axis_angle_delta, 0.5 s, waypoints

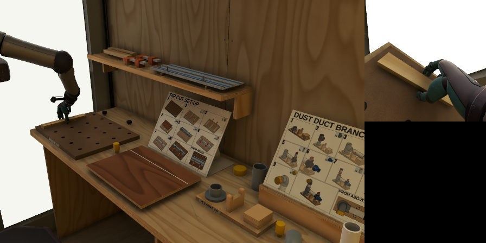R 469 196 39, -2 6 -100, 0 100 6, 55, tips 15 12 124, 24 81 125, 6 82 125, -10 41 66, -21 40 59. Base. Camera -320 -1731 811, 62 70 -37, 75 -66 -1

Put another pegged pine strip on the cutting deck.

position: 0.0 0.0 4.4; gripper: 5.5; thumb: 0.0 0.0 0.0; middle: 0.0 0.1 0.0; little: 0.0 0.0 0.0
base: 0.0 0.0 0.0
